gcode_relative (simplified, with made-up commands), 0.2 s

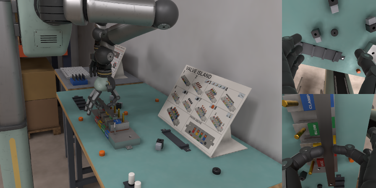R 264 -128 107, 0 0 -100, -100 1 0, 14, tips 0 -18 129, 23 79 145, 0 13 131, -23 78 145. L 346 228 155, 0 0 -100, 23 -97 0, 102, tips 0 61 145, 23 -59 147, 0 -59 147, -23 -59 147. Base. Camera -54 -1141 534, 41 85 -32, 90 -42 4

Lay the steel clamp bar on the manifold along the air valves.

T1 G91 G1 X-0.6 Y0.6 Z-8.7 A0.2 B0.2 C0.3 S0.0
T2 G91 G1 X-0.2 Y0.3 Z0.0 A0.0 B0.0 C0.0 S102.6
